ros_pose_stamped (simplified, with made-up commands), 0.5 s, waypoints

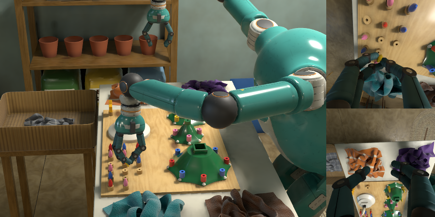R 462 -443 964, 0 0 -100, -100 -1 0, 47, tips 0 -32 145, 12 32 147, -12 31 147. L 607 223 842, 7 16 -98, -98 -16 -10, 0, tips 0 8 144, 12 -12 148, -12 1 142. Base. Camera 631 1543 1714, -9 -88 -47, -100 9 1
right_pose: {position: {x: 0.4620, y: -0.4431, z: 0.9642}, orientation: {x: 0.710, y: -0.704, z: 0.000, w: 0.000}}
right_gripper: {position: 0.0466}
right_thumb: {thumb_x: 0.0000, thumb_y: -0.0322, thumb_z: 0.1453}
right_index: {index_x: 0.0115, index_y: 0.0318, index_z: 0.1467}
right_middle: {middle_x: -0.0115, middle_y: 0.0312, middle_z: 0.1465}
left_pose: {position: {x: 0.6074, y: 0.2233, z: 0.8423}, orientation: {x: -0.762, y: 0.641, z: 0.026, w: 0.085}}
left_gripper: {position: 0.0000}
left_thumb: {thumb_x: 0.0000, thumb_y: 0.0075, thumb_z: 0.1435}
left_index: {index_x: 0.0115, index_y: -0.0121, index_z: 0.1477}
left_middle: {middle_x: -0.0115, middle_y: 0.0008, middle_z: 0.1425}
base: {forward: 0.0000, left: 0.0000, turn_left: 0.000}

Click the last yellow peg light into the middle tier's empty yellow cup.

right_pose: {position: {x: 0.4620, y: -0.4435, z: 0.9641}, orientation: {x: 0.710, y: -0.704, z: 0.001, w: 0.000}}
right_gripper: {position: 0.0468}
right_thumb: {thumb_x: 0.0000, thumb_y: -0.0320, thumb_z: 0.1450}
right_index: {index_x: 0.0115, index_y: 0.0321, index_z: 0.1457}
right_middle: {middle_x: -0.0115, middle_y: 0.0307, middle_z: 0.1464}
left_pose: {position: {x: 0.5491, y: 0.1210, z: 0.8563}, orientation: {x: -0.682, y: 0.727, z: -0.007, w: 0.080}}
left_thumb: {thumb_x: 0.0000, thumb_y: -0.0074, thumb_z: 0.1366}
left_index: {index_x: 0.0115, index_y: 0.0092, index_z: 0.1376}
left_middle: {middle_x: -0.0115, middle_y: 0.0071, middle_z: 0.1388}
base: {forward: 0.0001, left: 0.0003, turn_left: 0.000}
